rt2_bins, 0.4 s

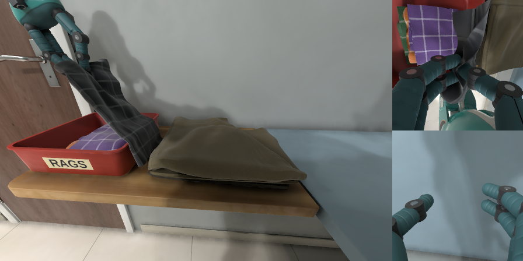R 515 -325 158, 0 -1 -100, 77 64 -1, 59, tips 0 -39 146, 12 38 147, -12 38 147. L 336 441 176, 20 -36 -91, 42 -81 41, 0, tips 0 9 145, 12 -4 146, -12 -4 146. Base. Head 30 25. Camera 181 46 169, 78 45 -42, 50 -87 0

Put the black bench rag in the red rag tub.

0 128 128 128 128 128 128 134 128 128 128 128 128 128 128 128 128 125 133 124 126 127 128 254 128 128 128 128 128 128 128 128 128 128 128 128 128 128
